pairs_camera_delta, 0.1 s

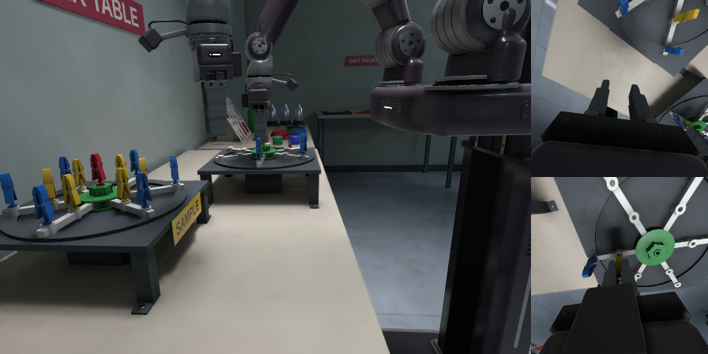R -12 -109 852, 3 97 26, 8 -26 96, 11. L -82 -83 522, 4 96 27, -29 -25 92, 36. Base. Camera 291, -3 -96 -27

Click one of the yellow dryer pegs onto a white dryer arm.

R: position x=-1 y=+3 z=+1 grip=-11 | L: position x=+0 y=+0 z=+0 | base forward=+0 left=+0 turn_left=+0.0
